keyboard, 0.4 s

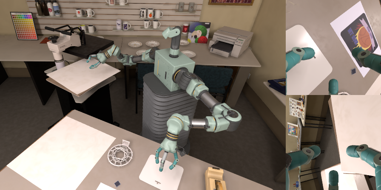R -423 742 1351, -86 47 -21, 51 83 -22, 50, tips 0 -33 146, 28 16 146, -28 17 147. L 124 868 519, -25 83 -50, -36 -56 -75, 69, tips 0 42 147, 37 -22 147, -37 -21 147. Base. Camera 1054, 1 61 79, 100 -2 0

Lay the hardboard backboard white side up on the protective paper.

R> a2 r1 s6 i1 L> d1
